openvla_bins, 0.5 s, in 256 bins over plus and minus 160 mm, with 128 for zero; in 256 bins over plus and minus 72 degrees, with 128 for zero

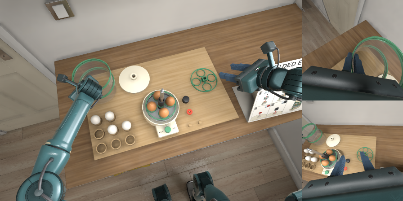R 266 -101 596, -43 -28 86, 79 -57 21, 46. L -304 -46 739, -52 -5 86, 56 -78 29, 8. Base. Camera 1682, -2 -36 -93

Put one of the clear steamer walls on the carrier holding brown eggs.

128 128 128 128 128 128 107 139 106 72 129 129 133 0 128 128 128
